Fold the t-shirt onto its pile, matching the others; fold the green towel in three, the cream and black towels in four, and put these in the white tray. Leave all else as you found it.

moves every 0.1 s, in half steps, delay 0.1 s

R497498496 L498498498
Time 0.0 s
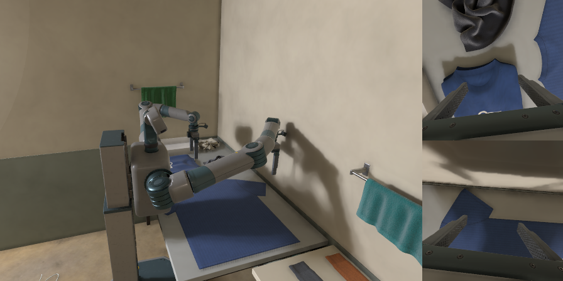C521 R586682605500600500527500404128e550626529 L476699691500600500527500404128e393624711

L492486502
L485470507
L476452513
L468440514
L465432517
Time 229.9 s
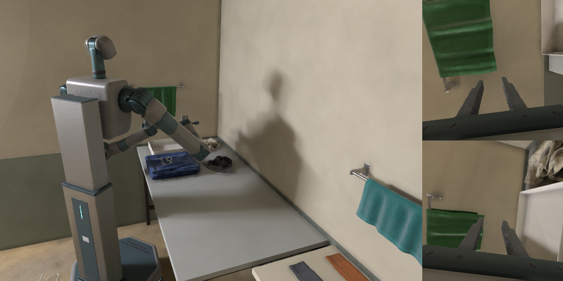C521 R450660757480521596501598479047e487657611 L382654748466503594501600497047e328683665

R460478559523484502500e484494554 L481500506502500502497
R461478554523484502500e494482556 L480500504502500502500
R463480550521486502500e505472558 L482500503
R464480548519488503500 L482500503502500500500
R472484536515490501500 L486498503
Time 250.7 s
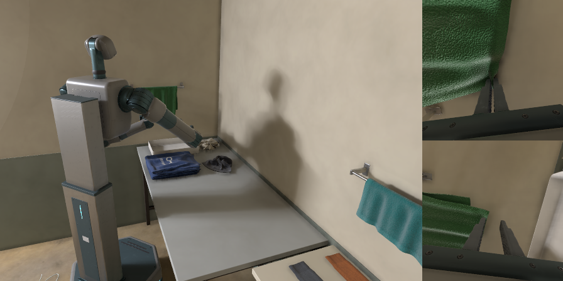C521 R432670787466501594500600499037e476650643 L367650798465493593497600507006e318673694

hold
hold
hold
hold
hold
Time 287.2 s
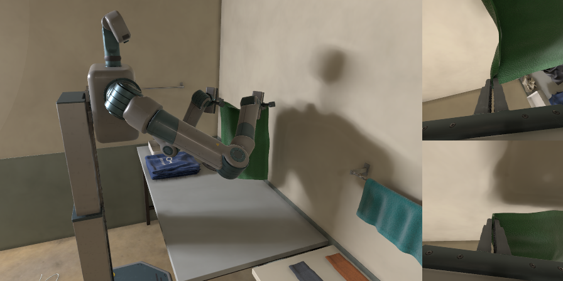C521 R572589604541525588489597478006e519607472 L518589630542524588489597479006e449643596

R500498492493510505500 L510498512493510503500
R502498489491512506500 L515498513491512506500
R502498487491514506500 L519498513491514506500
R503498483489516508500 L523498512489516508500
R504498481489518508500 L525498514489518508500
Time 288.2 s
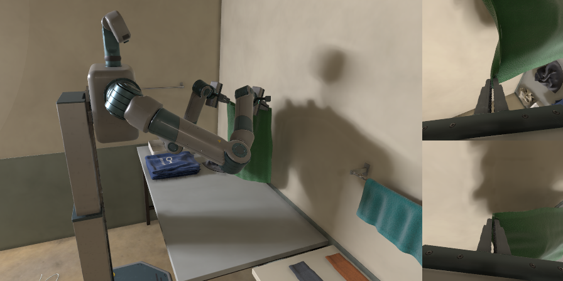C521 R575589598555540573474592469006e521604476 L528589634555540573474592469006e455638597

R506498466482528514500 L543498510482528512500
R505496464484528513500 L542498508484528513500
R505498462485528515500 L542498504485528515500
R503498463487528517500 L543498500487528517500
R501498461487528517500 L542498498489528516500e535460534
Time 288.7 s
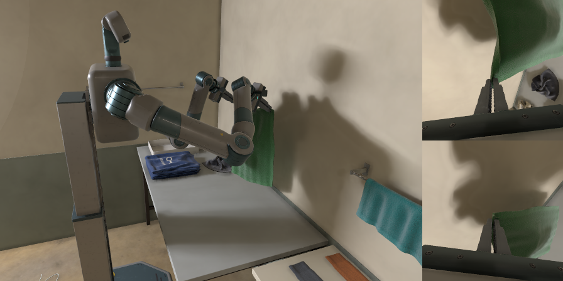C521 R577590591563553557460585465006e524598481 L537590636563553556460585465006e462632599

R499498462489528516500 L542496494489526516500e533460536
R497498462489526516500 L540496494490526514500
R495498464491524516500 L537498491490524514500
R494496467490522514500e510470512 L535498489490522514500
R494498467492520512500e511466504 L530498486492520512500
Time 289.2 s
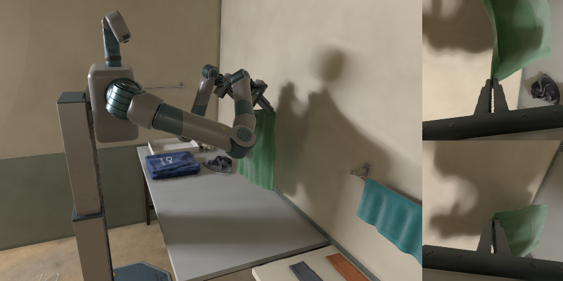C521 R577590583565564540444577468006e526592485 L546590635565564540444577468006e469624604

R494496469492518512500e512460500 L528496487494518511500e524468495
R495496472494516509500e511462496 L524496487494516509500e520472488
R494496477496514509500e509464496 L520496488495514507500e519474484
R494498481495512507500e507468497 L517498491495512505500e515478485
R495498485495510507500e507470495 L513498493497510505500e514482487
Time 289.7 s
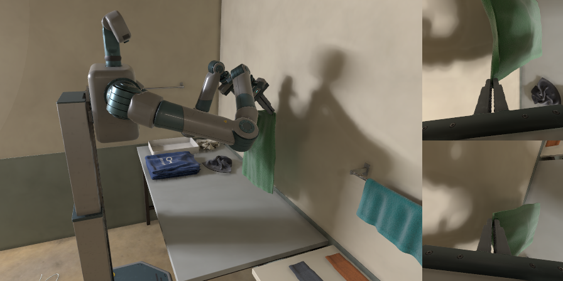C521 R577590577564571529435570472006e528585485 L552590633564571529435570472006e473618603

R493498487497508505500e507472495 L509498494497508505500e510484490
R496496489497506505500e505474493 L507498497e509486492
R494496491e504474491 L506496497498506502500e507488493
R497496493498504502500e504476491 L504496497498504502500
R495498497e503482495
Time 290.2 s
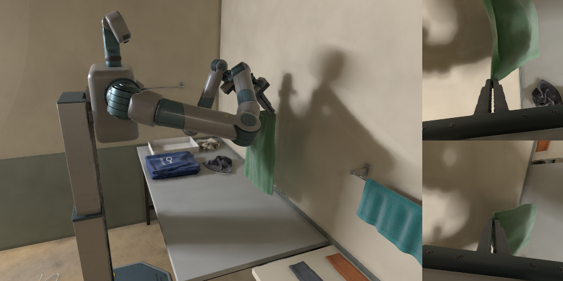C521 R577590574563574524431567474006e530578483 L555590631563574524431567474006e475614601

hold
hold
hold
hold
hold
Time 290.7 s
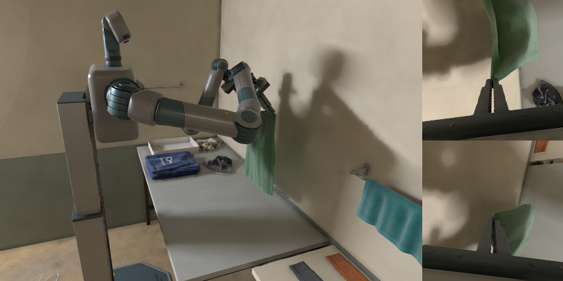C521 R576590574563574523430567475006e530577483 L556590631563574523430567474006e476614601

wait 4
R496502501 L496504501
R496514501e500518502 L496516501e500516502
R496532501e500536502 L496532501e500534502
R496550501e500554502 L498550500e500550500
R498564500e498564500 L498564502e496562501
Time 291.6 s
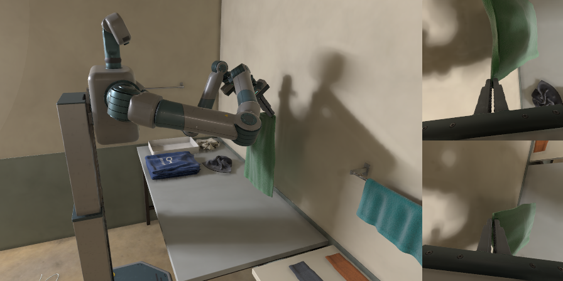C521 R576594574563574523430567475006e530581483 L555594631563574523430567474006e475618601

R498564500e498562500 L498564500e496562501
R496558501e500560502 L496558501e498558500
R496554501e500558502 L496552501e500556502
R496554501e501558504 L496552501e500556502
R496552501e501556504 L496552501e502554502
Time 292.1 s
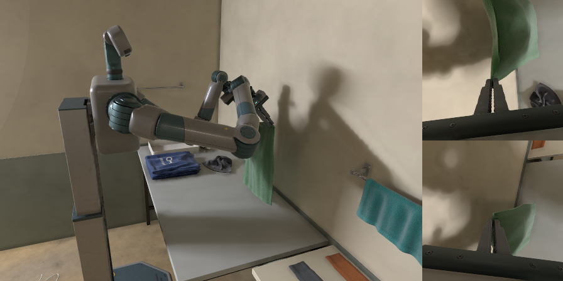C521 R576606574563574523430567475006e530591482 L556606631563574523430567474006e475628600

R496554501e501558504 L498554500e500556502
R496550501e501556504 L498550500e502552502
R496540501e501548506 L496540501e507544503
Re501532506
hold
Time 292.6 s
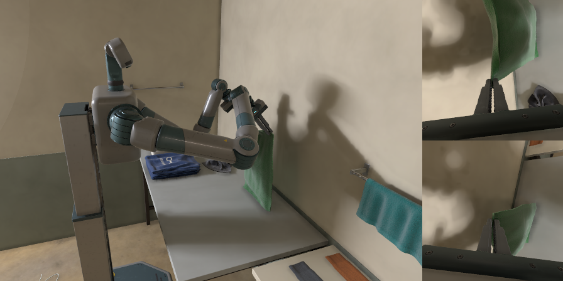C521 R576616574563574523430567475006e530602482 L556616631563574523430567474006e475639600

L496502501
hold
hold
hold
hold
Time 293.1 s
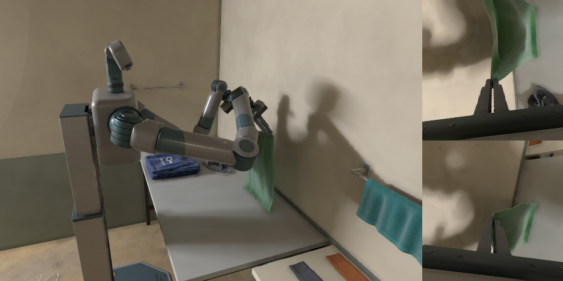C521 R576616573563574523430567475006e530604483 L556617631563574523430567474006e476641601

hold
hold
hold
hold
hold
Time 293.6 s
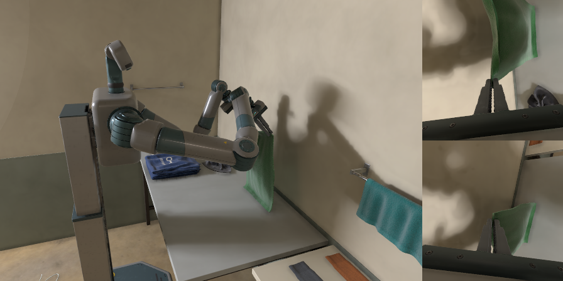C521 R576617574563574523430567475006e530604483 L556617631563574523430567474006e476641601

hold
hold
hold
hold
hold
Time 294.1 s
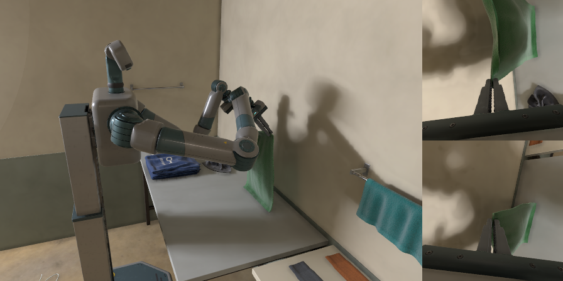C521 R576617574563574523430567475006e530604483 L556617631563574523430567474006e476641601

hold
hold
hold
hold
hold
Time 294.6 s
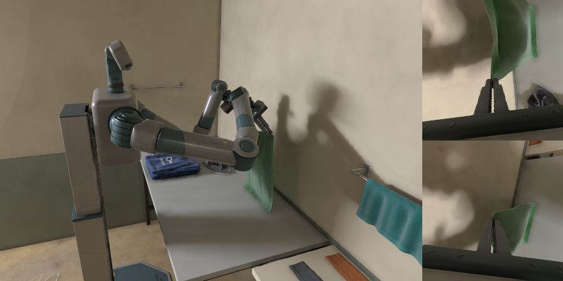C521 R576617574563574523430567475006e530604483 L556617631563574523430567474006e476641601

hold
hold
hold
hold
hold
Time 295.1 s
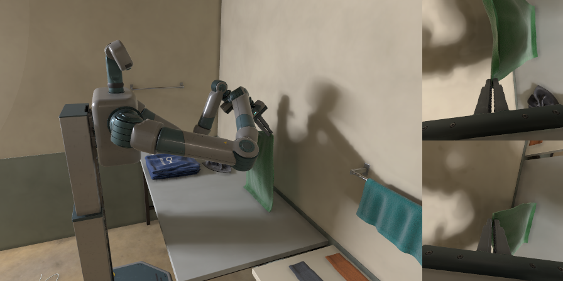C521 R576617574563574523430567475006e530604483 L556617631563574523430567474006e476641601

hold
hold
hold
hold
hold
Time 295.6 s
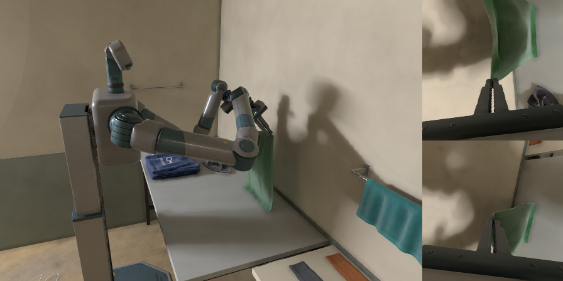C521 R576617574563574523430567475006e530604483 L556617631563574523430567474006e476641601

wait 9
L496498501500500498500
L496498501501500496500
L498498502504500489500
L498496502505500485500e480532514
L496496501508500478500e470544526
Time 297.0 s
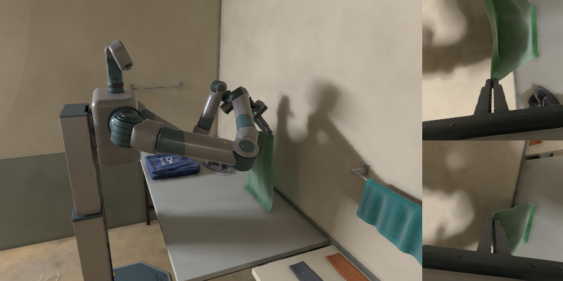C521 R576617574563574523430567475006e530604483 L556617631564573523432568475006e475642600

L496498501508502476500
L496498501510502476500
L496498501508502476500
L496498501507500482500
L496498501504500487500
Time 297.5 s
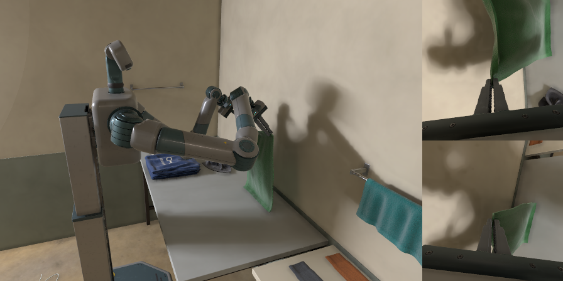C521 R576617574563574523430567475006e530604483 L556617631575561527443579480006e469651603

hold
hold
hold
hold
hold
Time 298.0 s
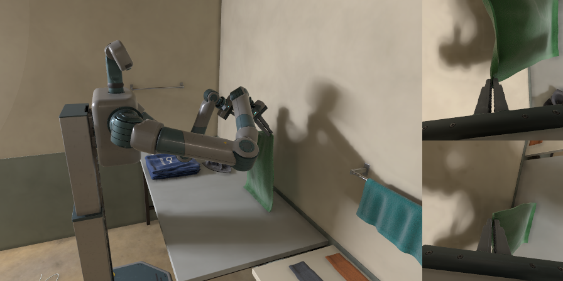C521 R576617574563574523430567475006e530604483 L556617631578556528447583481006e466654603

hold
L498496500e497502529
Le495502568
Le491498603
Le488492620
Le485484625
Le485476625
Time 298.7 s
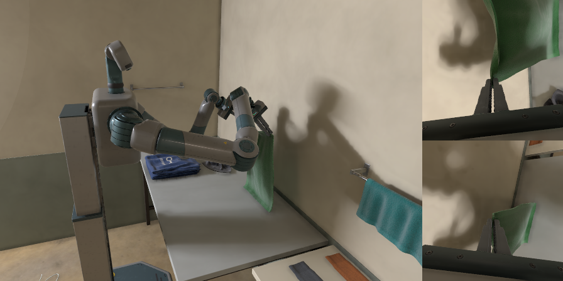C521 R576617574563574523430567475006e530604483 L556616631578556528448583481006e465654616

Le484466631
Le482454640
Le483450623
Le483444615
Le484436609
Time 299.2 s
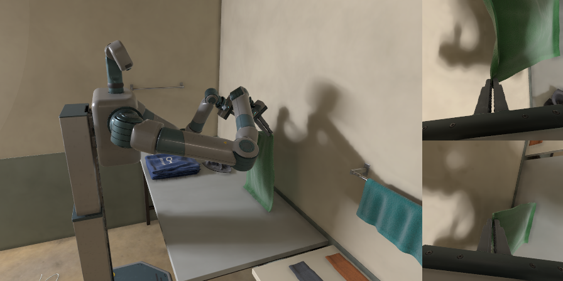C521 R576617574563574523430567475006e530604483 L556616631578556528448583481006e462647639

Le485430603
Le484424597
Le485420590
Le486414584
L496500501e487420570
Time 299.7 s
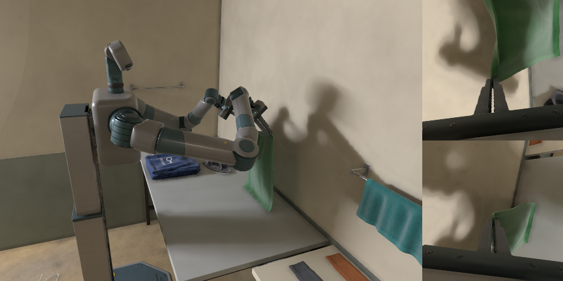C521 R576617574563574523430567475006e530604483 L556616631578556528448583481006e459633660

Le491444547
L496500501
hold
hold
hold
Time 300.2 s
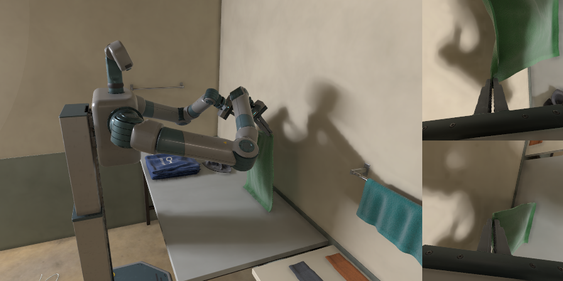C521 R576617574563574523430567474006e530604483 L556617631578556528447583481006e458623669

hold
hold
hold
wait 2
R491502498e501494494 L491500496
R485504495e500492492 L485504495500500502500
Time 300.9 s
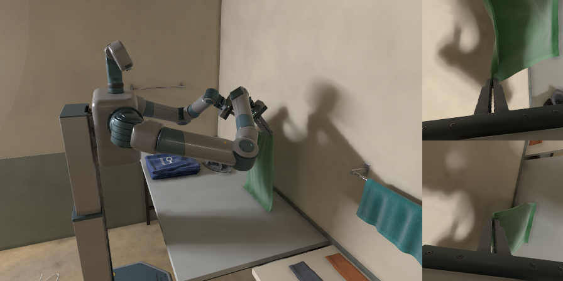C521 R576617574563574523430567474006e530604483 L556617631578556528447583481006e458622669

R480506492e501488484 L480506492498500502500
R478508490e501488484 L478508490499500504500
R476510490 L476510490499500504500
R476512490 L476510490499500504500
R474512491e498504490 L474512491497500507500
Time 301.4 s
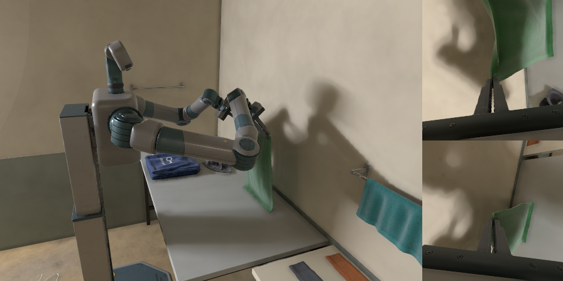C521 R572619572563574523430567475006e530602479 L552619629576558527445581480006e457624669

R471514489e499496484 L471514489
R469516488e500486478 L469514488497498507500
R467518488e500488478 L467518488497498507500
R463520489500500502500e499502482 L465518486498500509500
R463522487 L462522485498500509500
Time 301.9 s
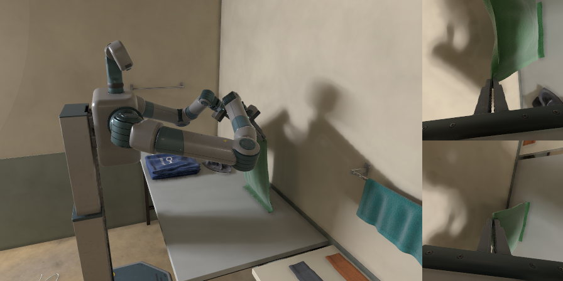C521 R567622570563574523430567475006e530601476 L547622628574562527442579479006e456625669

R461524487 L461524485498500509500
R459526486499500504500 L461528485498500509500
R456530484e497506486 L456530484498500509500e489502508
R454534482497500507500e499494484 L454532484496500511500e489490516
R452536483e499496484 L452536483496500511500e486480525
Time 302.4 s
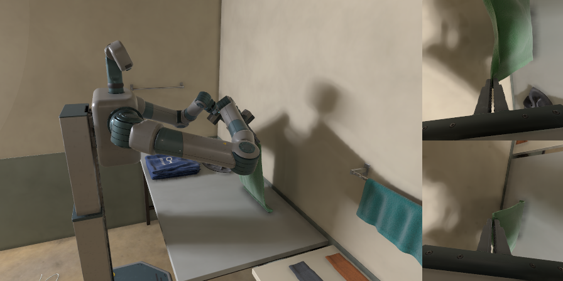C521 R560628568562575523429566474006e529603473 L539628625570567525437575477006e455627669

R450540481497500507500e497506486 L450540483496500511500e485476527
R446544482 L448542482496500511500e486476525
R446546482497500507500 L446546482494500513500e486476525
R443548480497500507500e495506487 L443550480494500513500e486478523
R443550480497500507500e497500486 L443550480494500513500e488476523
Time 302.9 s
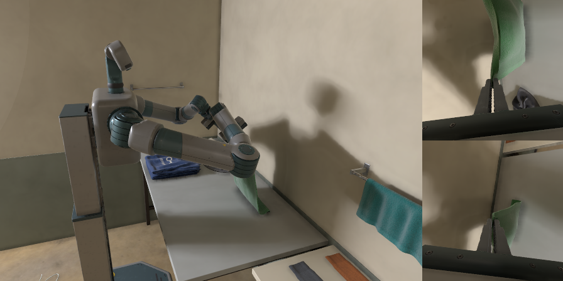C521 R550636564559578522427563473006e529605470 L529636621565572523432569475006e452623674

R441552479497500507500e495506487 L441552481495500515500e488472523
R439554479497500507500e494522491 L441554479495500515500e490464524
R439554479497500507500e493530493 L441556479495500515500e492458524
R439556479498500509500e495518493 L439558479495500515500e494458522
R439556479498500509500e498506492 L437558479495500515500e492478514
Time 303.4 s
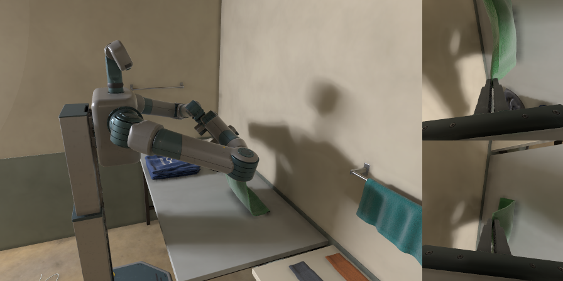C521 R538647560555581520424559472006e528607468 L518647617558579521426562473006e450617679

R439556477496500511500e497506493 L437556479495500515500e494486511
R439556477496500513500 L437556479495500515500e494490509
R439556477495500515500 L439556479495500515500e493502505
R439556479495500515500 L441556477495500515500e493516503
R441556479494500513500 L441556479495500515500
